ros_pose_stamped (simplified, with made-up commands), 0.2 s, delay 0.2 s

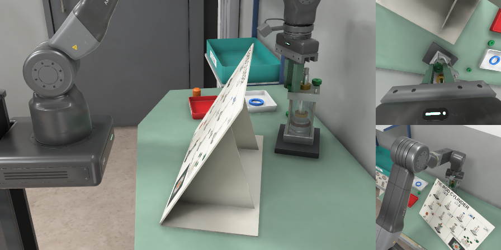R 647 -11 176, 0 0 -100, -34 94 0, 21. Base. Camera 373 -956 531, 1 90 -44, 100 -2 -2
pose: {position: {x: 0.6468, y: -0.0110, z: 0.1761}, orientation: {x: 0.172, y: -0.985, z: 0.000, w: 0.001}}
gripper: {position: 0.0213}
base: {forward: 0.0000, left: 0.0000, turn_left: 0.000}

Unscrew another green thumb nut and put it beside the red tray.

pose: {position: {x: 0.6469, y: -0.0110, z: 0.1754}, orientation: {x: 0.609, y: -0.793, z: 0.000, w: 0.002}}
gripper: {position: 0.0000}
base: {forward: 0.0001, left: 0.0001, turn_left: 0.000}
